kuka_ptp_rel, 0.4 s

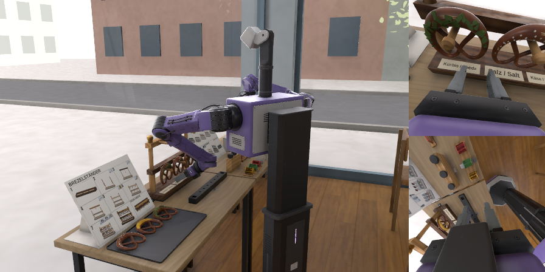R joints 80 61 118 118 40 141 -107, 432 -239 373, 0 0 -100, -95 -32 0, 35. L joints 80 34 48 115 -23 117 100, 459 230 90, 69 47 -55, 54 -84 -4, 47. Torso joints 825. Base. Camera -1174 1157 792, 81 -54 -24, -56 -83 -1

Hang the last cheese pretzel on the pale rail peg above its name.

R: PTP_REL {A1 0.05, A2 -0.12, A3 -0.07, A4 -0.07, A5 -0.06, A6 0.05, A7 0.02}
L: PTP_REL {A1 4.60, A2 30.86, A3 -1.95, A4 11.38, A5 16.26, A6 -26.01, A7 -8.37}
L: GRIP(49.7)
